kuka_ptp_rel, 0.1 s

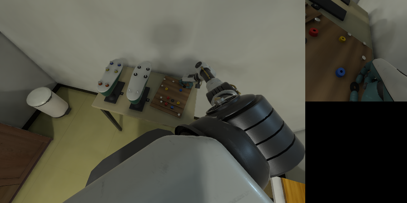R joints 15 42 43 83 -54 -76, 379 -547 8, 0 1 -100, 91 42 0, 10, tips 18 29 107, 18 63 108, 7 44 68, -10 40 60, -21 39 54. Torso joints 441. Base. Head -33 61. Camera 45 -41 785, 40 -26 -88, -54 -84 0

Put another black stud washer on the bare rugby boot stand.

PTP_REL {A1 -2.71, A2 1.01, A3 4.44, A4 0.18, A5 0.33, A6 3.11}
GRIP(0.0)
SET_middle({middle_x 0.0, middle_y 0.0, middle_z -1.9})
SET_ring({ring_x 0.1, ring_y 0.9, ring_z -0.6})
SET_little({little_x -0.3, little_y 0.3, little_z -1.4})
